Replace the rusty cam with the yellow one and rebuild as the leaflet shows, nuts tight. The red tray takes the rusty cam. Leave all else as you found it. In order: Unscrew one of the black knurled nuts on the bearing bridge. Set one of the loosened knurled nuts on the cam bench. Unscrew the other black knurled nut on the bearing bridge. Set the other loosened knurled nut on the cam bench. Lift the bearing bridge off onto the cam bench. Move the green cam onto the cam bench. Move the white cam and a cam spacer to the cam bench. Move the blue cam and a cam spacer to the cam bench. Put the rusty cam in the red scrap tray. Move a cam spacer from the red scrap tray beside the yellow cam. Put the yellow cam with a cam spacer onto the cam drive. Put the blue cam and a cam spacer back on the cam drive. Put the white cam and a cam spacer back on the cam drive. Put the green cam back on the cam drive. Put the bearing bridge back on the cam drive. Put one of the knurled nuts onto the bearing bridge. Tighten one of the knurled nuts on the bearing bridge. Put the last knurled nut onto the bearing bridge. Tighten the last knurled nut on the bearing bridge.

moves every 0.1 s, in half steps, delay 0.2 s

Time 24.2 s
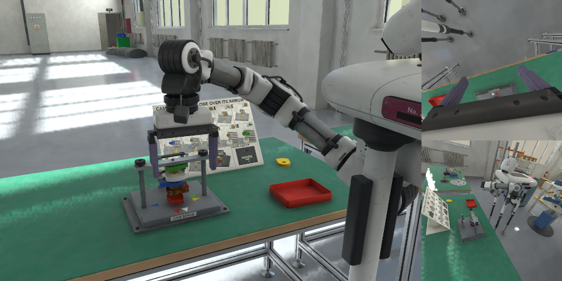C518 R486577428500600501404500470110e540550493

hold
R500496500
R500486500e500486500
R500474500e500472500
R500460500e500460500
R500452500e501456497
R500448500e501454497
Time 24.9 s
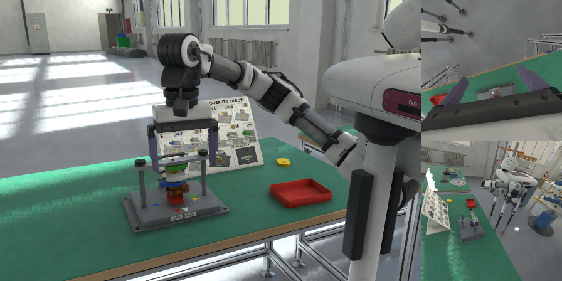C518 R486573428500600501404500470110e540547493

R500452500e499456498
R500456500e500456500
R500458500e500456500
R500456500e500456500
R500456500e500456500
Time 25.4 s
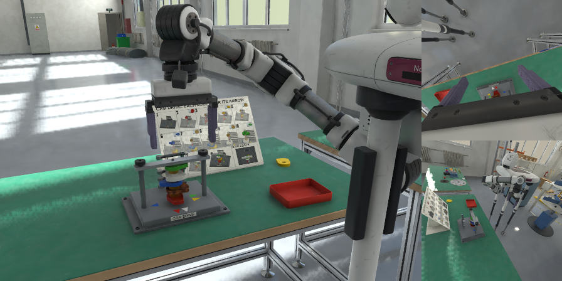C518 R486561428500600501404500470110e540536492

R500458500e500456500
R500460500e500458500
R500458500e500458500
R500458500e500458500
R500458500e500458500
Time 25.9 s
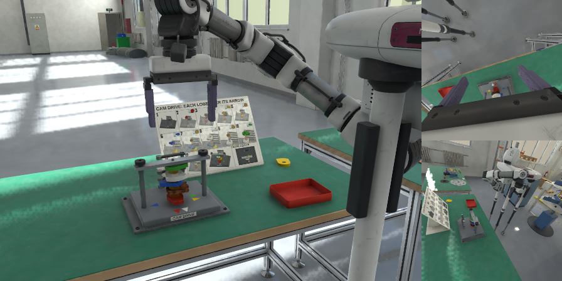C518 R486550428500600501404500470110e540524492

R500460500e500460500
R500466500e499462503
R500476500e498468505
hold
hold
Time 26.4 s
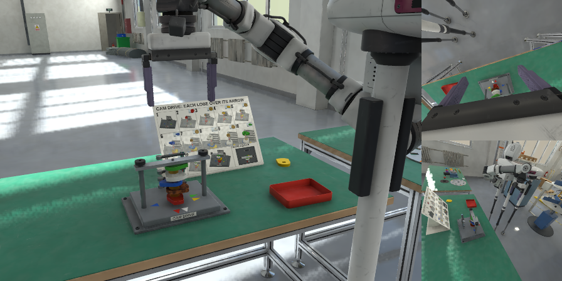C518 R486540428500600501404500470110e540514493

hold
hold
hold
B501500502
B504503511
B510509527
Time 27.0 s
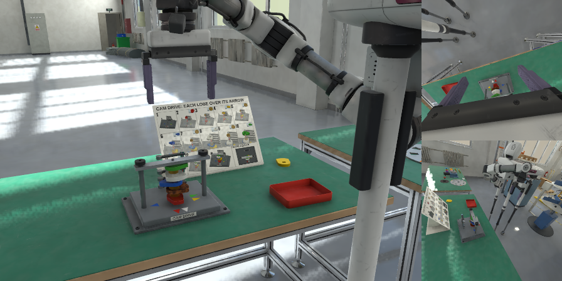C518 R486539428500600501404500470110e540512493

B517515545
B522519558
B523521564
B522520561
B519517552
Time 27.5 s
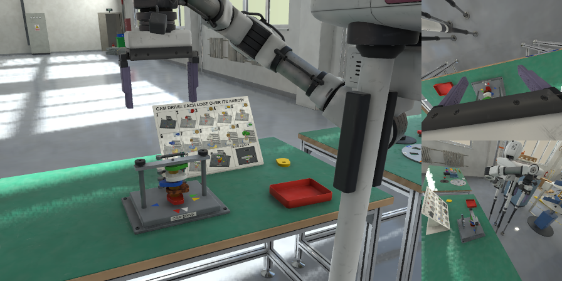C518 R475539417499600501408500460110e522512488

B514512537
B507506519
hold
hold
hold
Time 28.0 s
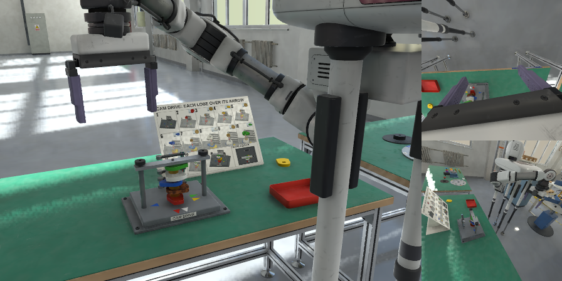C518 R461539399500600501416500446110e497512476

hold
hold
hold
R498506516500520500460
R494516536500546500460
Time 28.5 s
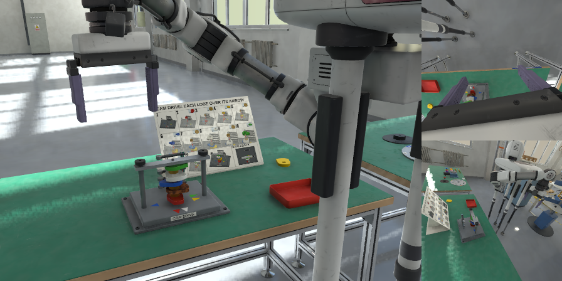C518 R462539400499600501416500446110e497512476

R490526561500574500460e527498551
R488530576500594500500e523516562
R487534585499604498500e531514565
R486536587499608498460e533518564
R486536587501608497463e534518561
